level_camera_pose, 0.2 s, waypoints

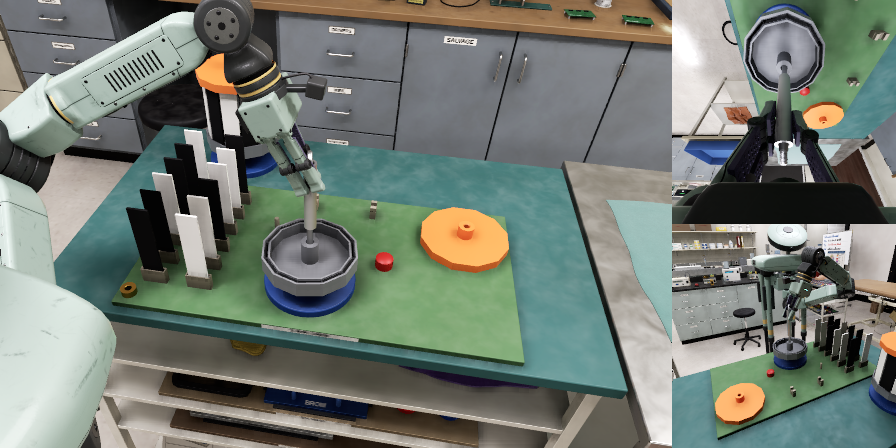R -27 455 634, 42 90 -8, 17 0 99, 19. Base. Camera 693, 2 65 76, 100 -3 0
R493614409542590492517500599019 B500500500

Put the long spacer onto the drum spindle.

R493620409542591492517501599000
